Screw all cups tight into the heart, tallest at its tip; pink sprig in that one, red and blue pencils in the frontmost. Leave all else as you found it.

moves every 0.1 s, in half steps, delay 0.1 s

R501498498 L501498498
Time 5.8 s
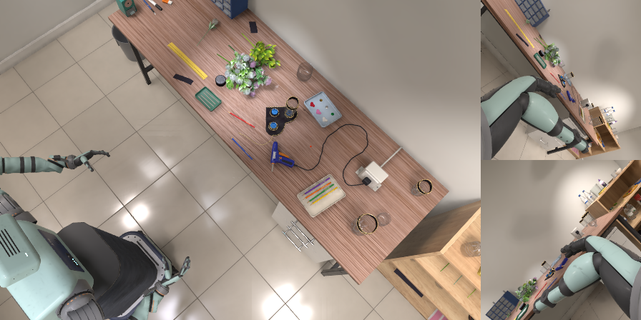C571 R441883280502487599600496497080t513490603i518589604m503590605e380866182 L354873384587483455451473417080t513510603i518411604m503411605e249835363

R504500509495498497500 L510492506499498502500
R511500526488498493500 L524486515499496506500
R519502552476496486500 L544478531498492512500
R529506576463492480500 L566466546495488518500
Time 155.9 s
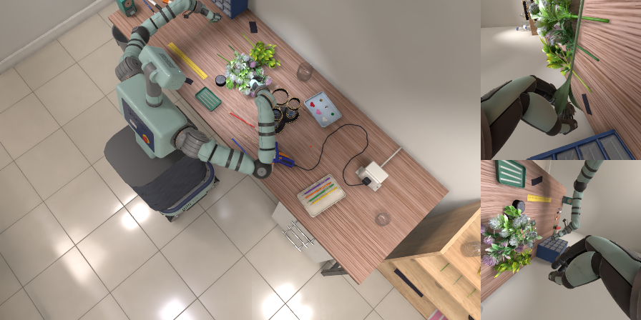C571 R534852474546557568417500556004t513531604i518547605m503547605e531865373 L479897601557567547431510571027t513482605i518443605m504442605e382880556

L493442409503538479500
L486442410505538478500
L475442413508536477500
L466442417511536476500
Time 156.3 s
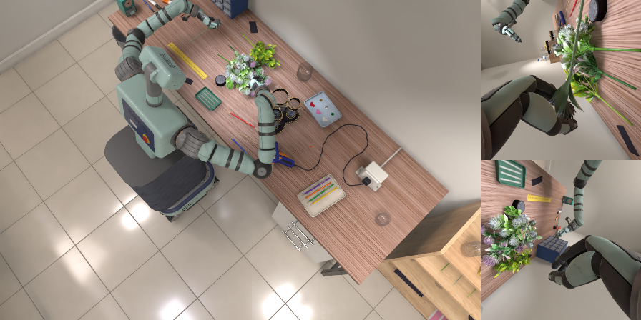C571 R534852474546557568417500556004t513531604i518547605m503547605e531865373 L479885581577556530454516587027t513482605i518443605m504442605e375882555

L458444419514536476500
L452446421515534476500
L446450424518532476500
L441456429520528477500t501495499m500501500
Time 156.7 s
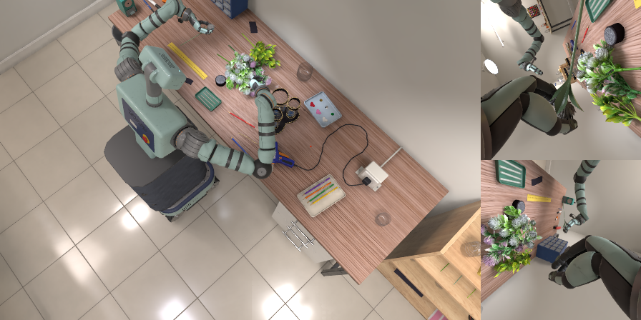C571 R534852474546557568417500556004t513531604i518547605m503547605e531865373 L470871560592537512483510598027t513482605i518443605m504442605e366885551

L451466443517522482500
L468478464512516486500
L483488481
hold
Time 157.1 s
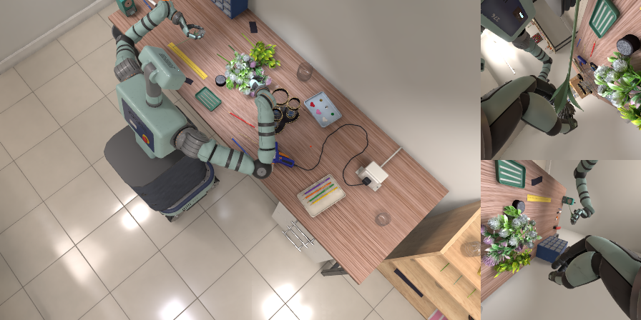C571 R534851473546557568417500556004t513531604i518547605m503547605e531865373 L461865550597525503497500600027t513482604i518443605m503442605e361887549

hold
L498496499501502498500
hold
L499496497500500500500
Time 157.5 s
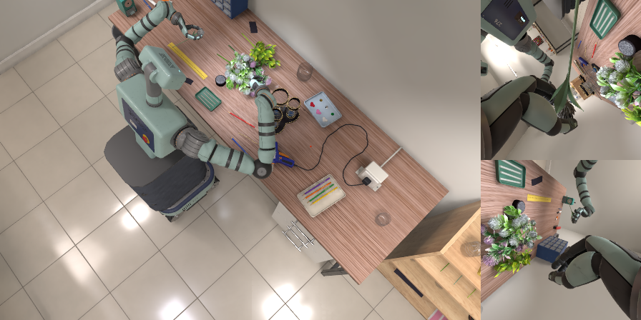C571 R534852474546557568417500556004t513531604i518547605m503547605e531865373 L461864549597524501499500600027t513482604i518443605m503442605e361887549

hold
L498496499
R497484496e498482495 L497484498e506494497
R496466495501500498500e492456489 L497466498501500498500e514486492
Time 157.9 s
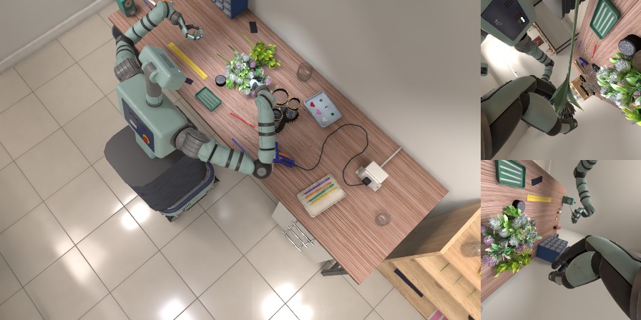C571 R534852474546557568417500556004t513531604i518547605m503547605e531865373 L461864549597524501499500600027t513482604i518443605m503442605e361887549

R494450494e490440490 L496452495e518474487
R494444494e490438494 L496444495e517464489
R497448498e492444498 L497448498e515460490
R500456500e491452500 L500456500e512460491
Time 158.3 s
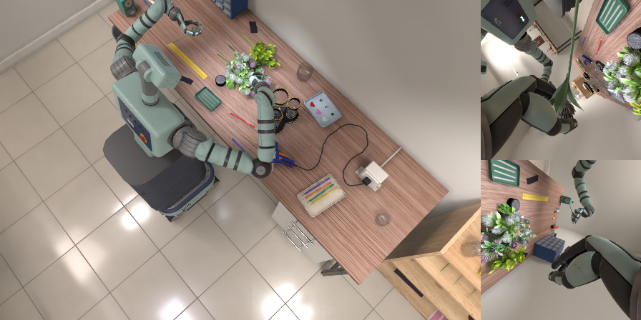C571 R533842473546557568417501556004t513531604i518547605m503547605e530852370 L460854548597523501499499600027t513482604i518443605m503442605e364882547

R502462501e491456500 L502460501e510460490
R502464501e491458500 L502464501e509462489
R500474500e491466500 L500474500e508468486
R500488500499500502500e493480501 L500488500499500502500e507482488
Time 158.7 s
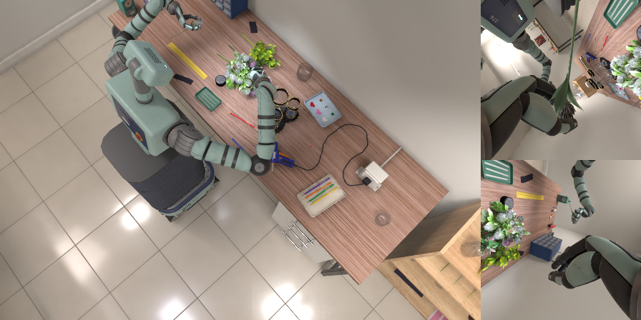C571 R533832473546557568417500556004t513531604i518547605m503547605e527840369 L461845549597523501499499600026t513482604i518443605m503442605e366871544

R500498500
L500500500
hold
hold
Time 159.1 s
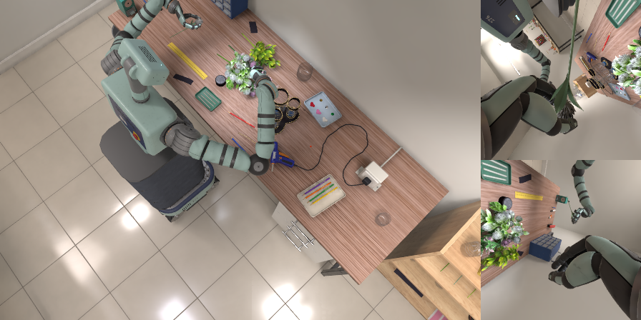C571 R534832474545558568417500556004t513531604i518547605m503547605e527839369 L461845549597524501499500600026t513482604i518443605m503442605e366871543

R497494496
B500496500
B500487500
B499476500
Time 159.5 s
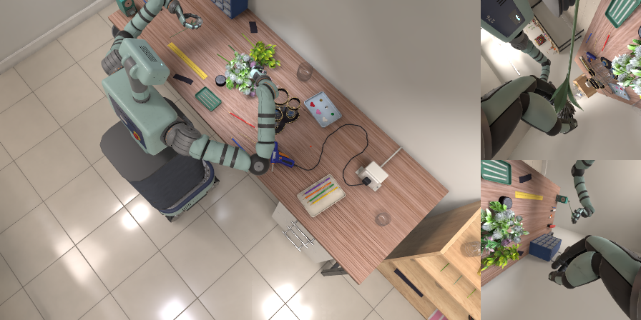C571 R534832473546558568417500556004t513531604i518547605m503547605e527839369 L461845549597524501499500600026t513482604i518443605m503442605e367871543

B499466500
B499457500
B498449500
L500496496 B498442501
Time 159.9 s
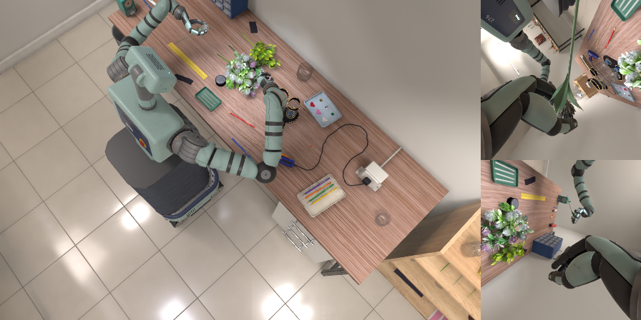C571 R543832463546558568417500556004t513531604i518547605m503547605e536839358 L470845538597524501499500600026t513482604i518443605m503442605e376871532

B499438501
B498436500
B498434500
B498435500
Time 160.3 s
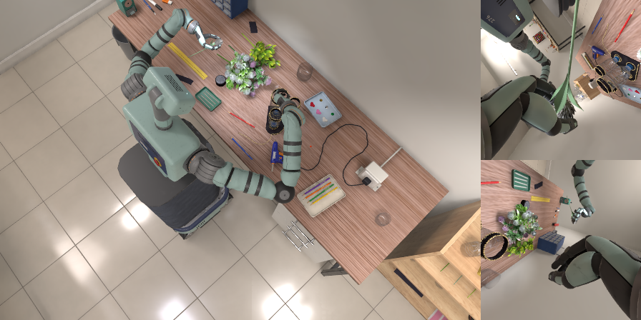C571 R560832442545558568417500555004t513531604i518547605m503547605e553839337 L487845517597524501499500600026t513482604i518443605m503442605e392871511

B498437500
B498441500
B499447501
B499455500
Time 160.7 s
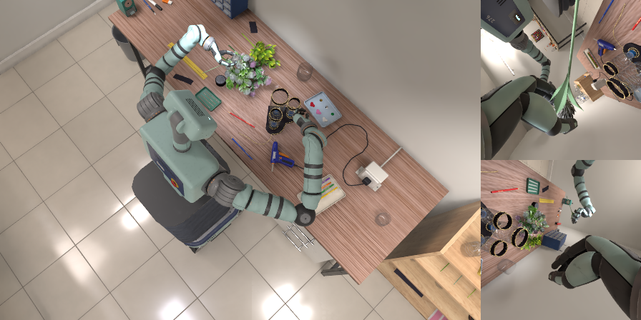C571 R578832420545557568417500555004t513531604i518547605m503547605e571839316 L505844495597524501499500600026t513482604i518443605m503442605e410871489

B499464500
B499474500
B500484500
hold
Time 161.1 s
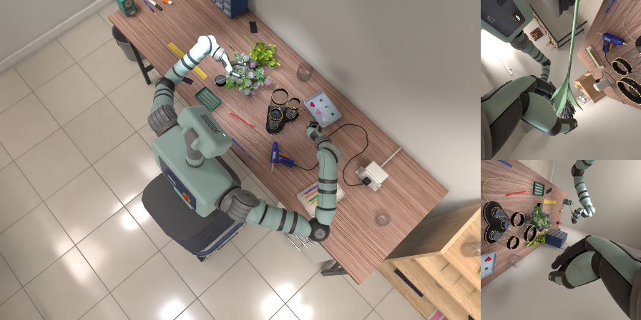C571 R589832407545557568417500555004t513531604i518547605m503547605e581839304 L516844482597524502498500600026t513482604i518443605m503442605e420871477

hold
hold
hold
Lt500496500m500503500
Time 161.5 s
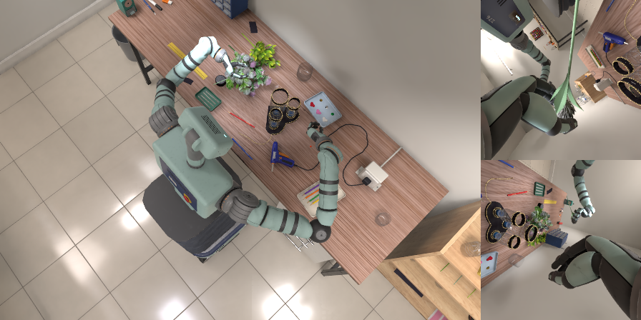C571 R589832407545558568417500555004t513531604i518547605m503547605e582839302 L516845482597524501498500600026t513482604i518443605m503442605e421871476

hold
hold
hold
hold
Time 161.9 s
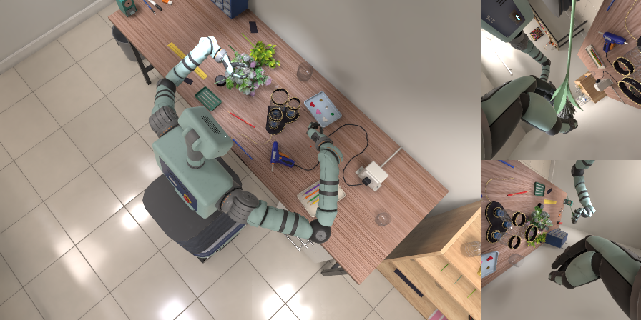C571 R590832406545558568417500555004t513531604i518547605m503547605e582839302 L516845482597524501499500600026t513482605i518443605m503443606e421871476

L506506510499490502500
L515514522498478503500
L527526538497464505500
L536536554498450508500
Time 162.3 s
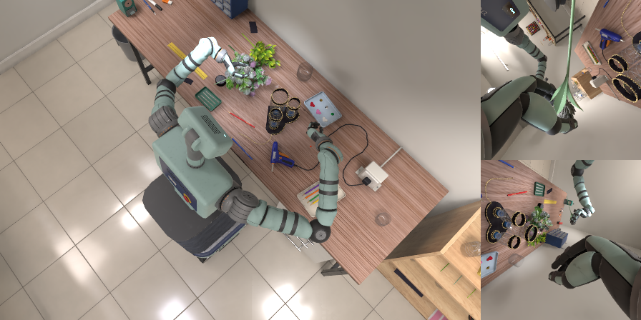C571 R589832407545558568417500555004t513531604i518547605m503547605e582839302 L518847485596526509491501600026t513482605i518443605m503443606e422872475

L540538563497444510500
L539536565497440505500
L538532564497440501500
L534524562502440497500e537532475
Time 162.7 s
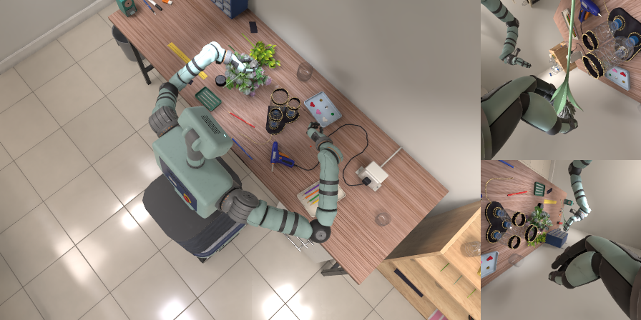C571 R589832407545558568417500555004t513531604i518547605m503547605e582839302 L526856499584532545452502588026t513482605i518443605m503443606e424876472

L529512559506440490500e549540465
L522502556509442484500e557546454
L516488545513446477500e567550441
L514476533518450471500e575550430
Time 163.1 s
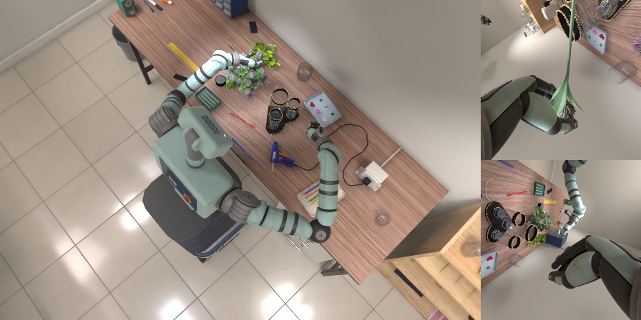C571 R589832407545558568417500555004t513531604i518547605m503547605e582839302 L532859514559525577420505560026t513482605i518443605m503443606e434884465

L513464518526456469500e578544422
L513452501533462466500e574534420
L515442476540472465500e556522433
L521438454545482468500e544516442
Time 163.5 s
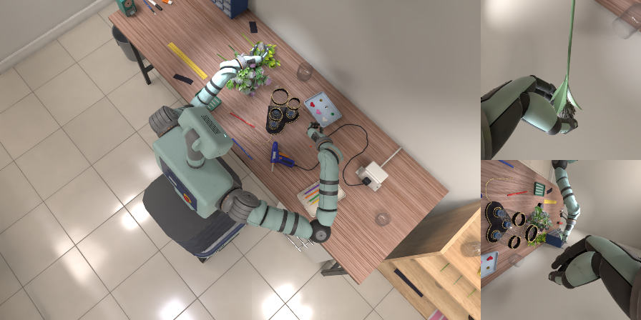C571 R590832406545558568417500555004t513531604i518547605m503547605e582839302 L535852520534499594407517534026t513482605i518443605m503443606e449893450

L526442437545492472500e535510453
L530448425546500480500
L533458420543506488500
L537468417540508495500
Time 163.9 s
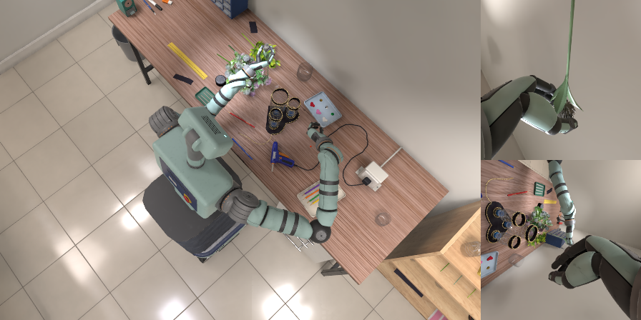C571 R590832406545558568417500555004t513531604i518547605m503547605e582839302 L542838505524459588410524535026t513482605i518443605m503443606e457896439

L539476417536512502500
L540484415533514507500
L541492418531514510500
L541496422528514511500
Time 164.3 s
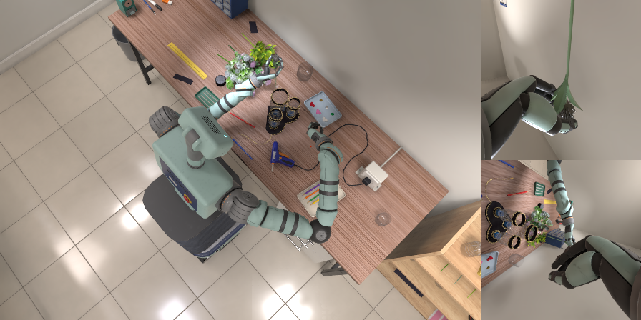C571 R590832406545558568417500555004t513531604i518547605m503547605e582839302 L550833488530440574412513546026t513482605i518443605m503443606e456895440

L531498440522510510500
L520498461514508508500
L508496482507504504500
hold
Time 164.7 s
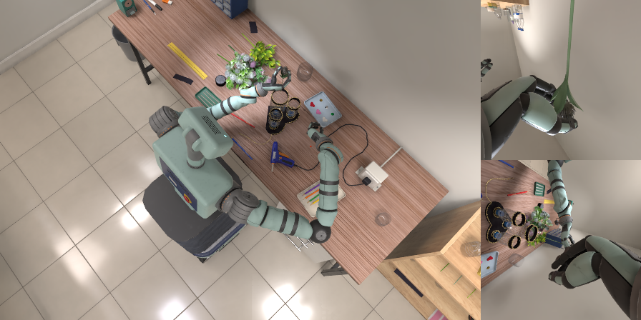C571 R590832406545558568417500555004t513531604i518547605m503547605e582839302 L558833474540432561416499554026t513482605i518443605m503443606e457894444

hold
hold
hold
hold
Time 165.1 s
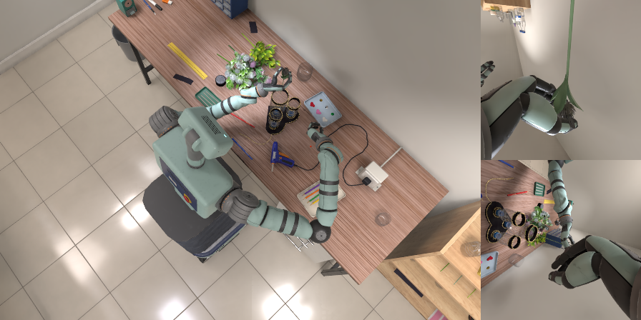C571 R590832406545558568417500555004t513531604i518547605m503547605e582839302 L559833473541431560416498554026t513482605i518443605m503443606e457893445

hold
L496498503
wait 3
L500506500501504503500
L502518501501508503500
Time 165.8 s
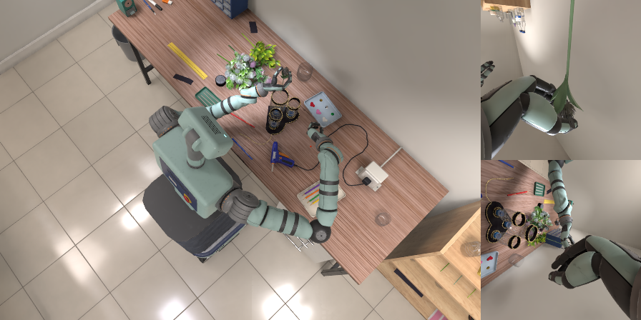C571 R590832406545558568417500555004t513531604i518547605m503547605e582839302 L559833474541431560416498554026t513482605i518443605m503443606e457893445

L497534501500514500500
L492550498501520498500
L487560495505524496500
L483566493507526492500
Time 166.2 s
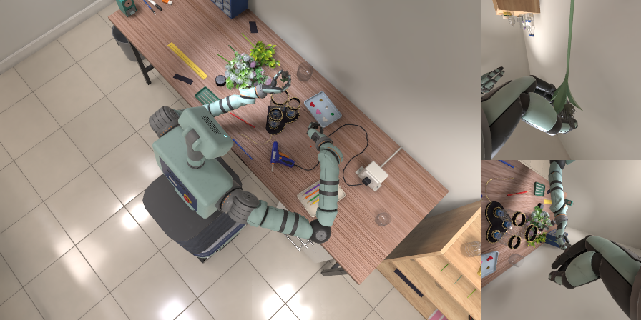C571 R590832406545558568417500555004t513531604i518547605m503547605e582839302 L559841473547431555422497562026t513482605i518443605m503443606e452893449

L481570494508528490500e473490528
L482570492510528490500
L482568492509526491500
L483564493508524493500
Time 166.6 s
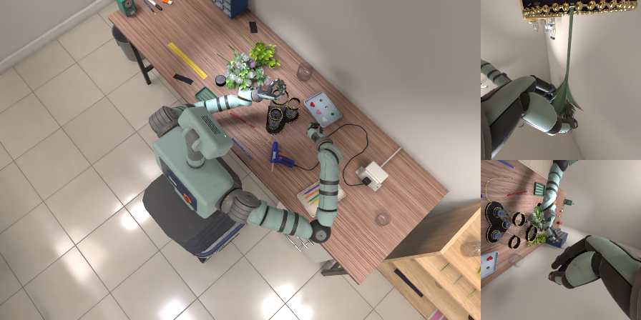C571 R590832406545558568417500555004t513531604i518547605m503547605e582839302 L556857471552425541436497577026t513482605i518443605m503443606e445892454

L485556494508520493500
L486550492508514493500
L488544493506508494500
L490536494504504493500
